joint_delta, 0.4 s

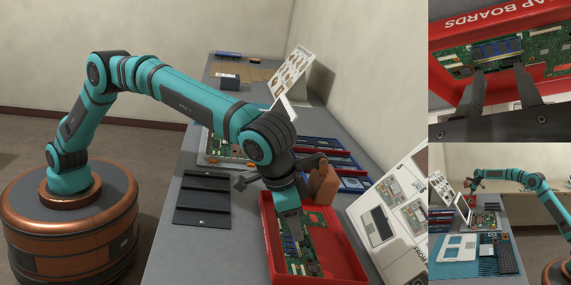R joints -28 37 57 18 67 -46, 936 530 43, 15 39 -91, -93 36 0, 36. Camera 1367 155 478, -84 33 -43, 32 94 9

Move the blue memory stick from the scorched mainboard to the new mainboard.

R500499512501491497543
